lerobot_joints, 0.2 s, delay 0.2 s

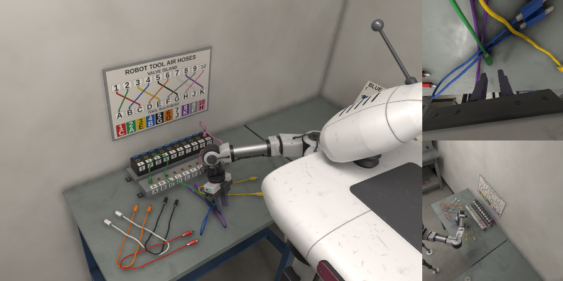R joints 50 95 -100 116 -78 93 42, 612 26 42, -29 -13 -95, 38 -92 1, 24. Torso joints 619. Base. Camera -142 542 1025, 69 -41 -60, -47 -88 6
{"j1.pos": 49.7, "j2.pos": 95.0, "j3.pos": -100.3, "j4.pos": 115.6, "j5.pos": -77.7, "j6.pos": 92.7, "j7.pos": 42.1, "grip.pos": 22, "t1.pos": 619.3, "forward.pos": 0.0, "left.pos": 0.0, "turn_left.pos": 0.0}

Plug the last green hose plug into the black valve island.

{"j1.pos": 48.5, "j2.pos": 93.6, "j3.pos": -102.9, "j4.pos": 114.6, "j5.pos": -78.3, "j6.pos": 92.9, "j7.pos": 40.8, "grip.pos": 22, "t1.pos": 619.5, "forward.pos": 0.1, "left.pos": -0.1, "turn_left.pos": 0.0}
